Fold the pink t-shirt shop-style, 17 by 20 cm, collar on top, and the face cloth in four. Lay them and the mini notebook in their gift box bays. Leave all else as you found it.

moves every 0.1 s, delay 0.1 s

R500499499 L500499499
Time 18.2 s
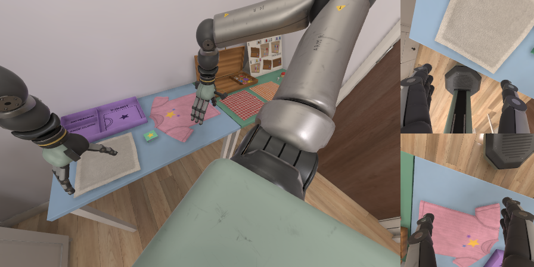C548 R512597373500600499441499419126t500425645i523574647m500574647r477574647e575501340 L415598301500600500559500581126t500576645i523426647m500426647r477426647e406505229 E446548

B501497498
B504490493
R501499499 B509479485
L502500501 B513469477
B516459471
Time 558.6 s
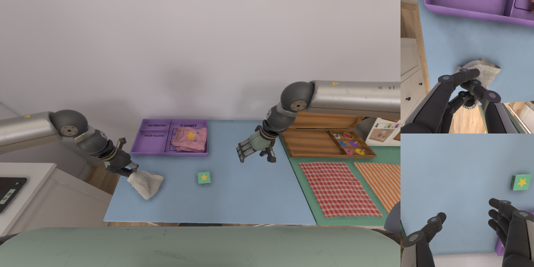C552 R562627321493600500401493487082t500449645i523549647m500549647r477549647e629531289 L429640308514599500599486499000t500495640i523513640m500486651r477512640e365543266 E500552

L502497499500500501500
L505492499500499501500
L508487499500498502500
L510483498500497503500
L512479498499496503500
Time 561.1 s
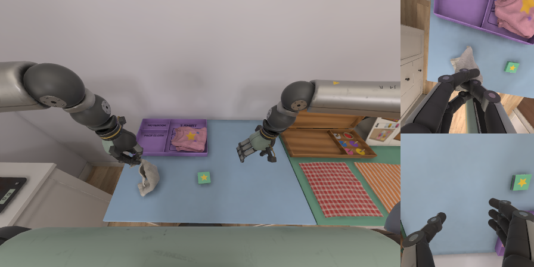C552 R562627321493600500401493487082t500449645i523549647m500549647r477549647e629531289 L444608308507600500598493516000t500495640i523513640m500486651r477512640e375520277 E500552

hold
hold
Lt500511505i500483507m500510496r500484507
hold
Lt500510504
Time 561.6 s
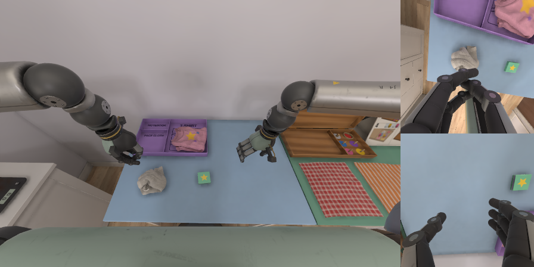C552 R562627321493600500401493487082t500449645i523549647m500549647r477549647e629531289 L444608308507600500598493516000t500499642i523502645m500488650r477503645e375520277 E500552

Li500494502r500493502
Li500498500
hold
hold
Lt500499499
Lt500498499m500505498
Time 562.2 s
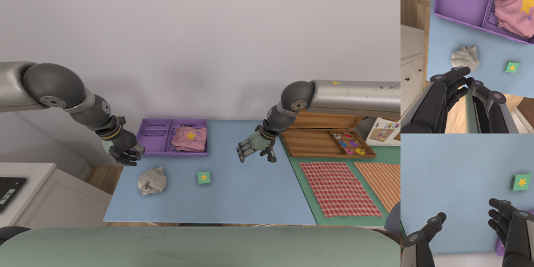C552 R562627321493600500401493487082t500449645i523549647m500549647r477549647e629531289 L444608308507600500598493516000t500506645i523497646m500492648r477497647e375520277 E500552

Lr500501500
Li500501500
hold
hold
hold
hold
hold
Li500499500
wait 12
L501501500500497500500t500499499m500504498r500499500
L501503500500493500500t500507501i500492501m500497499r500492501
L501504500499489500500t500517500i500484500m500487499r500485500
L501505501499486500500t500522500i500479500m500484499r500481500
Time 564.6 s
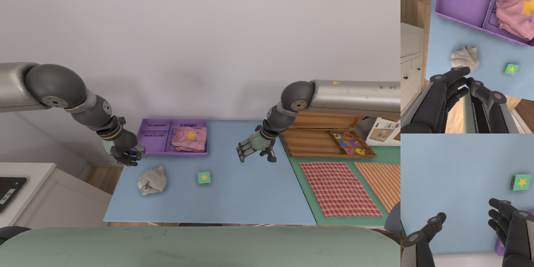C552 R562627321493600500401493487082t500449645i523549647m500549647r477549647e629531289 L445609308507600500597493523000t500508645i523493647m500491648r477494647e375521278 E500552

L501506501500484500500t500519500i500481500m500485499
L502507501500483501500m500489499r500486500
L502507501499482501500
L502507501499482500500m500496500
L502507501499481500500
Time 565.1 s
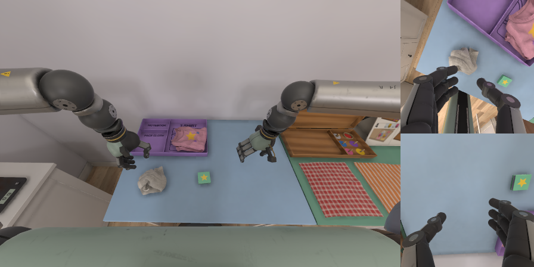C552 R562627321493600500401493487082t500449645i523549647m500549647r477549647e629531289 L445613309506600500585495552038t500529645i523472647m500473646r477473647e376523281 E500552

L501507501499481501500e504500507
L501507501499482501500e505499507
L502507502500482500500e504501506
L503508502500482500500
L502507501499482500500
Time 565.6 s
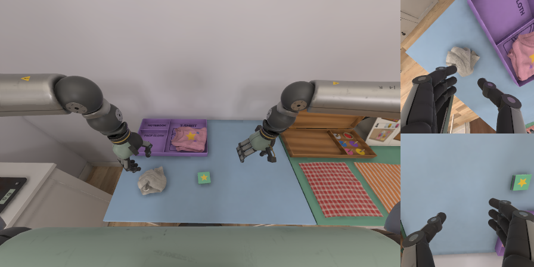C552 R562627321493600500401493487082t500449645i523549647m500549647r477549647e629531289 L446617310505600500565496576039t500529645i523472647m500472647r477472647e378523283 E500552

L501507500499482500500
L502507501499482501500
L502507501499482501500
L502507502500482500500
L502507502500482500500
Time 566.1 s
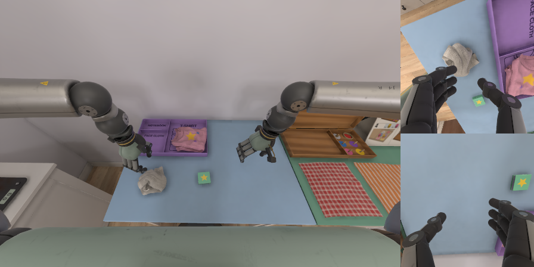C552 R562627321493600500401493487082t500449645i523549647m500549647r477549647e628531289 L447622312504600500532499595039t500529645i523472647m500472647r477472647e380526287 E500552

L502507501499482500500
L502507501499482500500e506500506
L502508501499482501500e505501507
L503507501500482501500e504503507
L503507501500482501500
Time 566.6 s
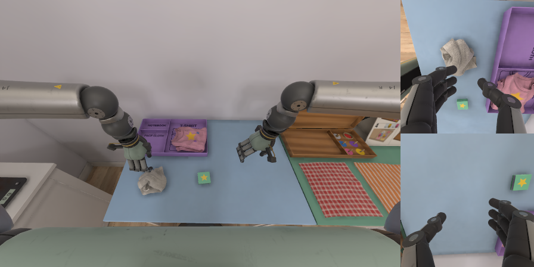C552 R562627321493600500401493487082t500449645i523549647m500549647r477549647e629531289 L448626313503600500499500600039t500529645i523472647m500472647r477472647e382527290 E500552

L502507501500482500500
L502507501500482500500
L502506501500482501500
L503506501500482501500
L503506501500482500500
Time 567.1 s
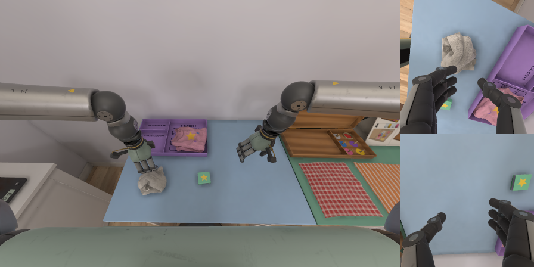C552 R562627321493600500401493487082t500449645i523549647m500549647r477549647e629531289 L450630314502600500465500594039t500529645i523472647m500472647r477472647e385530294 E500552

L503506502500482500500
L503506501500482501500e508501508
L503507501500482501500
L503507502500482501500
L503507501500482500500
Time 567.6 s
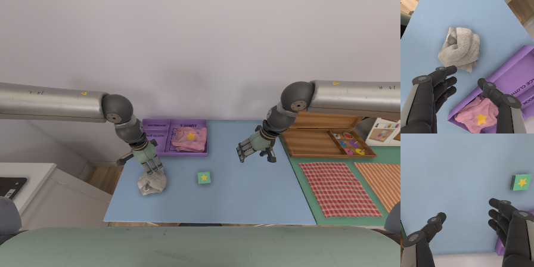C552 R562627321493600500401493487082t500449645i523549647m500549647r477549647e629531289 L451634315501600501438500579039t500529645i523472647m500472647r477472647e387531296 E500552

L503507501500482500500
L503507501500482501500
L503507501500482501500
L503507501500482500500
L503508501500482500500e505504505
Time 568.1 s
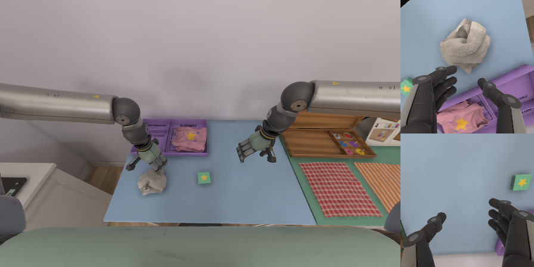C552 R562627321493600500401493487082t500449645i523549647m500549647r477549647e628531289 L453638316499600500414499551039t500529645i523472647m500472647r477472647e390536300 E500552

L502509501500482501500
L502509501500482501500
L503509501501482501500
L503510501501482501500
L502511500501483500500
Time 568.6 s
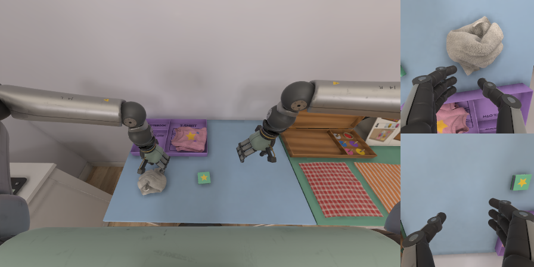C552 R562627321493600500401493487082t500449645i523549647m500549647r477549647e628531289 L454643317498600500402498519039t500529645i523472647m500472647r477472647e393539303 E500552

L502511500501484500500
L502510500500485501500
L502507500500488501500
L501505500501491500500e505502503
L500503500
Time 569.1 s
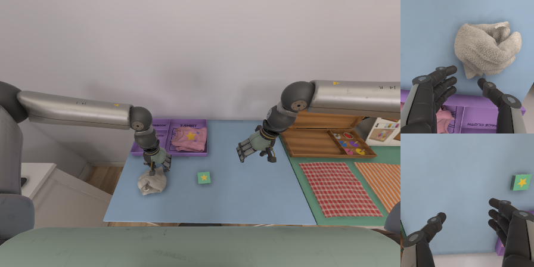C552 R562627321493600500401493487082t500449645i523549647m500549647r477549647e628531288 L455649318496600500400496492039t500529645i523472647m500472647r477472647e395542305 E500552

hold
L500500499500500500500
L500499499
hold
L500501499
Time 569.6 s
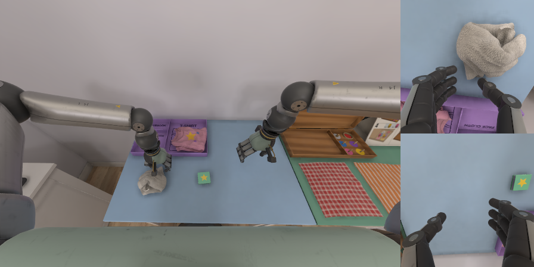C552 R562627321493600500401493487082t500449645i523549647m500549647r477549647e628531289 L455650318497600500401497489039t500529645i523472647m500472647r477472647e395542305 E500552

L501504499500499501500
L501508499
L501510499500499501500
L501511498500498502500
L501511498
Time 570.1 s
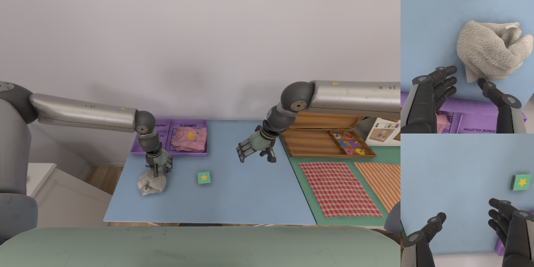C552 R562627321493600500401493487082t500449645i523549647m500549647r477549647e628531289 L456654318494600500401494487039t500529645i523472647m500472647r477472647e398545307 E500552

L501511498500499501500
L500511498
L500508498
L500505499
L500503499
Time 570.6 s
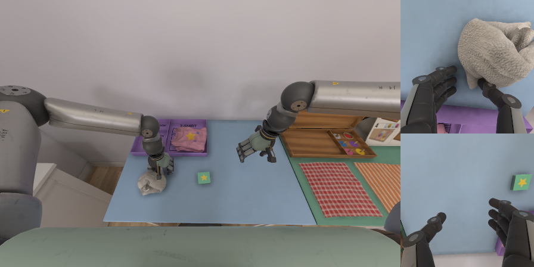C552 R562627321493600500401493487082t500449645i523549647m500549647r477549647e628531289 L456659318493600499401493486039t500529645i523472647m500472647r477472647e400549308 E500552

Lt500501500
hold
hold
Lt500496500i500504500m500503500r500504500
Lt500495500i500506500m500505500r500505500
Lr500505500
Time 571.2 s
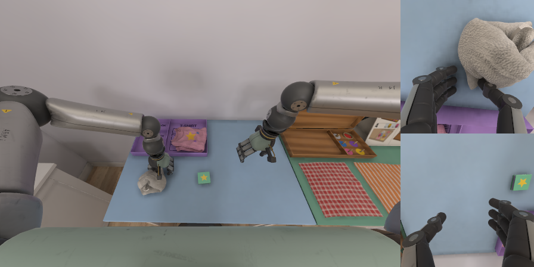C552 R562627321493600500401493487082t500449645i523549647m500549647r477549647e628531289 L456659318493600499401493486038t500529645i523473647m500473647r477473647e400549308 E500552

Lt500498500i500506500m500505500r500505500
Lt500501500i500506500m500505500r500505500
Lt500501500i500506500m500505500r500505500
Li500506500m500505500r500505500
Li500506500m500505500r500506500
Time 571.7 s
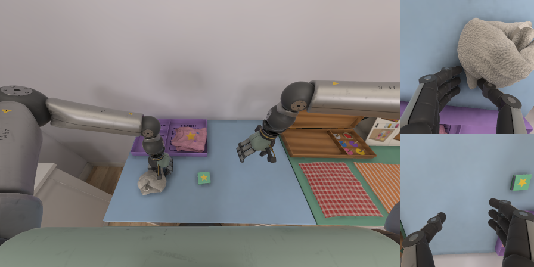C552 R562627321493600500401493487082t500449645i523549647m500549647r477549647e628531289 L456659318493600499401493486030t500528645i523482647m500481647r477480647e400549308 E500552

Li500506500m500505500r500505500
Li500506500m500505500r500506500
Li500506500m500505500r500506500
Li500506500m500505500r500506500
Li500506500m500505500r500506500
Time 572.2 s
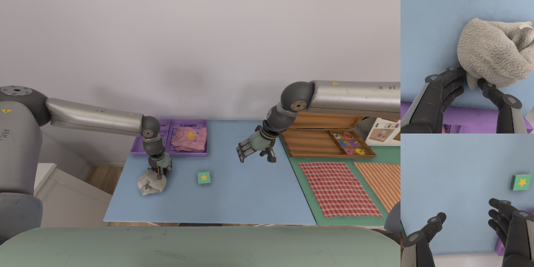C552 R562627321493600500401493487082t500449645i523549647m500549647r477549647e628531289 L456659318493600499401493486023t500529645i523491647m500488647r477489647e400549308 E500552

Li500506499m500505500r500506499
Li500506499m500505500r500506500
Li500506499m500505500r500506500
Lm500505500r500505500
Li500503500m500506500r500505500
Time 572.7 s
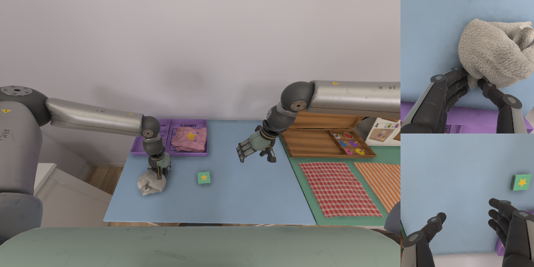C552 R562627321493600500401493487082t500449645i523549647m500549647r477549647e628531289 L456659318493600499401493486016t500529645i523498647m500495647r477497647e400549308 E500552

Li500501500m500501500r500501500
Lt500490498i500505498m500505498r500505498
Lt500479494i500510495m500509495r500510495
Lt500472490i500513493m500513493r500513493
Li500511494m500511494r500511494
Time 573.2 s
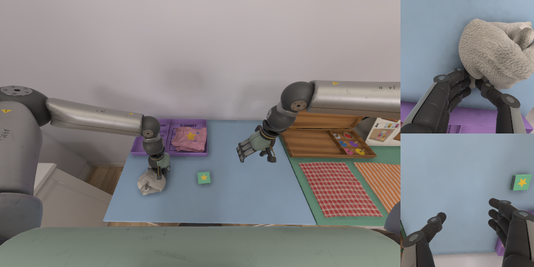C552 R562627321493600500401493487082t500449645i523549647m500549647r477549647e628531289 L456659318493600499401493486002t500520643i523505644m500499645r477507643e400549308 E500552

Lt500480492m500513494
Lr500503499
Lt500482492i500506497m500515493r500501500
Lm500516492
Lt500483492m500517492
hold
Lt500490501i500493501m500498499r500492502
Lm500497499
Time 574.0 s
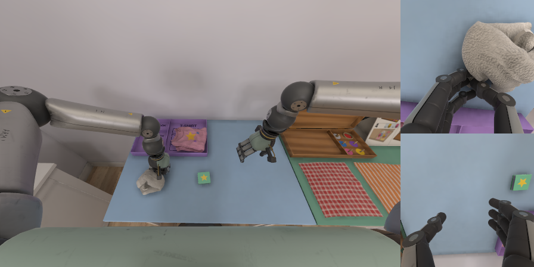C552 R562627321493600500401493487082t500449645i523549647m500549647r477549647e628531289 L456659318493600500401493486000t500514642i523506643m500496648r477512640e400549308 E500552

Li500493501r500492502
Lt500493499i500491502m500502497r500491503
Lm500505496r500490503
L500502499r500490503
Lm500507496
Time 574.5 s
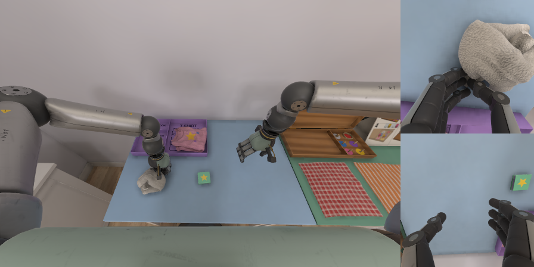C552 R562627321493600500401493487082t500449645i523549647m500549647r477549647e628531289 L456659318493600499401493486000t500509644i523495645m500492646r477498644e400549308 E500552

Lm500508496
hold
Lm500507496
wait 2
L500499499501499499500t500507502i500493501m500493502r500493501
L500497499t500512502i500489501m500488503r500489501
L499494498500498498500t500517502i500487501m500482503r500487501
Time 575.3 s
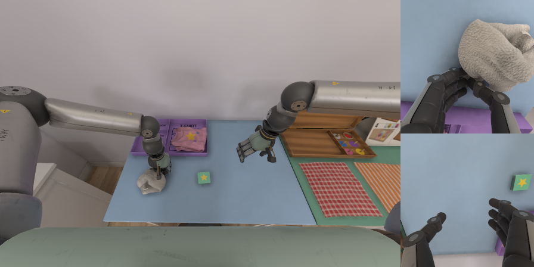C552 R562627321493600500401493487082t500449645i523549647m500549647r477549647e628531289 L456658318494600500401494485001t500510644i523492646m500491645r477492646e399548308 E500552

L498492497500498498500t500521501i500487501m500485501r500487501
L498491497500498498500t500522499i500487500m500489499r500487500
L498491497500497498500t500517499i500487500m500491499r500487500
L498491497500497498500t500510500i500488500m500490500r500487500
L498491496500497498500t500506500i500488500m500489500r500488500
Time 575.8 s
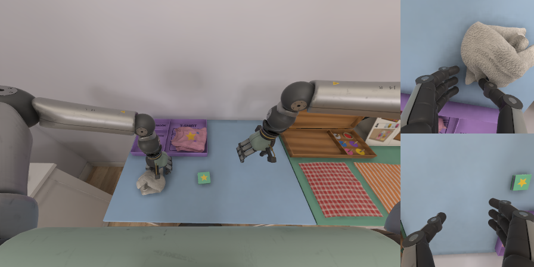C552 R562627321493600500401493487082t500449645i523549647m500549647r477549647e628531289 L456655317497600500402497481042t500533645i523475647m500474646r477475647e396547305 E500552

L498493495500497498500m500492500
L498495494500497498500t500501500
L498496495500498499500
L498497496500498499500
hold
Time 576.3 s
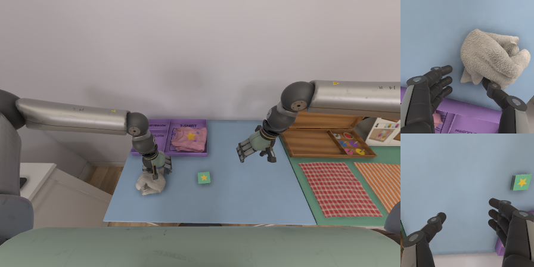C552 R562627321493600500401493487082t500449645i523549647m500549647r477549647e629531289 L455652315500600500403500476057t500538645i523463647m500463646r477463646e392546302 E500552

L500499499
hold
L500499499
hold
L500502498500500501500
L501505498
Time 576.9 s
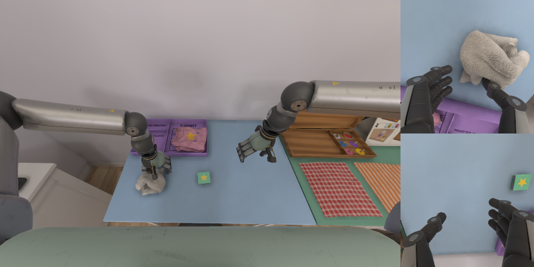C552 R562627321493600500401493487082t500449645i523549647m500549647r477549647e628531289 L455652314500600499403500475058t500538645i523463647m500463646r477463646e391546302 E500552

L502508498501500502500e510503508
L502510497501500503500e512503509
L501511497e508506506
L499512497e503507503
L499509498500500500500e502506501
